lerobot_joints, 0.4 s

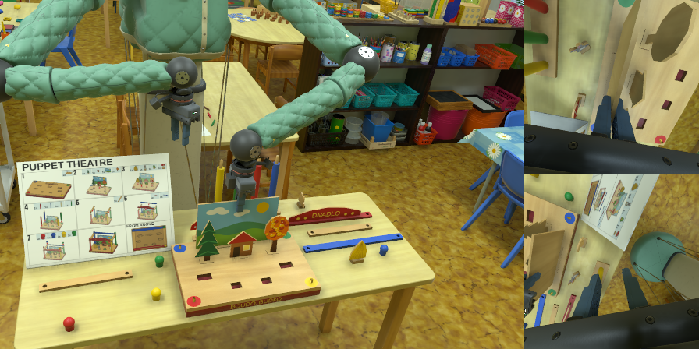R joints 52 43 -72 129 -118 99 136, 543 -110 318, 0 0 -100, -84 -54 0, 32. L joints 70 29 -99 95 69 -73 -21, 729 30 177, 0 -1 -100, 100 -4 0, 5. Torso joints 911. Camera 1790 -391 1006, -77 35 -53, 35 93 11
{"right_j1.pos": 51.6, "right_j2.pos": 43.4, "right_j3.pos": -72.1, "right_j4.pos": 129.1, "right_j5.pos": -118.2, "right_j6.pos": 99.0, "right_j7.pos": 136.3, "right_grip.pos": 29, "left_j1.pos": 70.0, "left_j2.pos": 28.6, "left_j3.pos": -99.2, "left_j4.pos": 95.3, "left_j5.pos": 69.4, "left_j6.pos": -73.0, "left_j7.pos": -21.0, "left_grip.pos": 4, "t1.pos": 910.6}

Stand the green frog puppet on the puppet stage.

{"right_j1.pos": 51.7, "right_j2.pos": 43.5, "right_j3.pos": -72.0, "right_j4.pos": 129.1, "right_j5.pos": -118.1, "right_j6.pos": 99.0, "right_j7.pos": 136.3, "right_grip.pos": 29, "left_j1.pos": 70.6, "left_j2.pos": 28.7, "left_j3.pos": -99.7, "left_j4.pos": 95.6, "left_j5.pos": 69.9, "left_j6.pos": -72.9, "left_j7.pos": -20.8, "left_grip.pos": 23, "t1.pos": 910.1}
